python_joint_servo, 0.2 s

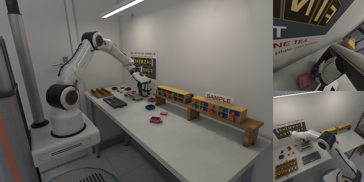R joints -28 37 82 -64 82 88, 690 178 22, 1 -1 -100, 42 -91 2, 19, tips 21 36 176, 22 92 178, 9 61 99, -14 57 88, -30 57 79. Torso joints 339. Base. Camera -42 -792 405, 53 80 -28, 82 -57 -4
arm.servo_j([-0.487, 0.653, 1.425, -1.124, 1.426, 1.534])
arm.gripper.move(0.019)
arm.move_thumb(0.021, 0.036, 0.176)
arm.move_index(0.022, 0.092, 0.178)
arm.move_middle(0.009, 0.061, 0.099)
arm.move_ring(-0.014, 0.057, 0.088)
arm.move_little(-0.030, 0.057, 0.079)
torso.move(0.339)
base.move(0.000, 0.000, 0.000)

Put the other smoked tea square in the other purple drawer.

arm.servo_j([-0.488, 0.657, 1.425, -1.131, 1.428, 1.537])
arm.gripper.move(0.004)
arm.move_thumb(0.022, 0.044, 0.175)
arm.move_index(0.022, 0.085, 0.177)
arm.move_middle(0.009, 0.061, 0.095)
arm.move_ring(-0.014, 0.058, 0.084)
arm.move_little(-0.029, 0.058, 0.076)
